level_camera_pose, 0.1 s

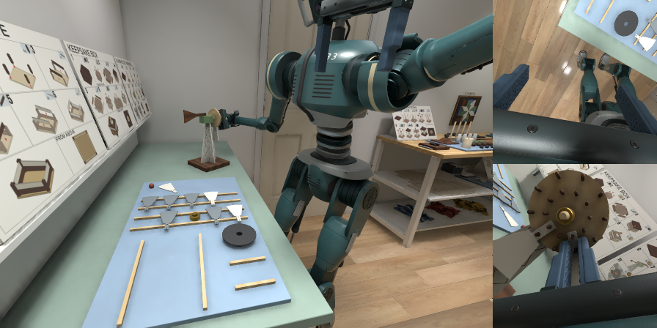R -176 197 1215, -48 -12 -87, -23 -94 25, 10. L 163 -33 395, 0 100 1, -48 -1 87, 110. Base. Camera 1209, 1 34 94, 100 -4 0
R456549554452488413477406525010 L541492349500600501452499587110 B500500500

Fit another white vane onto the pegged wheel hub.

R457551553450483415463415538000
